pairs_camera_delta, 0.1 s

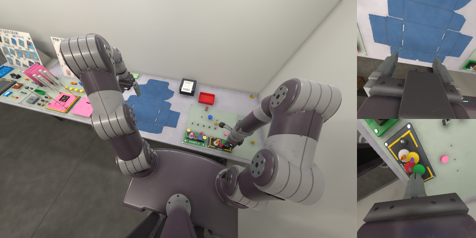R 294 150 719, 0 50 86, 56 -72 42, 2. L -288 -162 715, 0 50 87, 97 21 -12, 94. Base. Camera 753, 0 -50 -87

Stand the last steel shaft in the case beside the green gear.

R: position x=+0 y=+0 z=+0 rotation rx=+0.1 ry=+0.0 rz=+0.0 grip=-1 | L: rotation rx=+0.1 ry=+0.0 rz=+0.0 | base forward=+0 left=+0 turn_left=+0.0
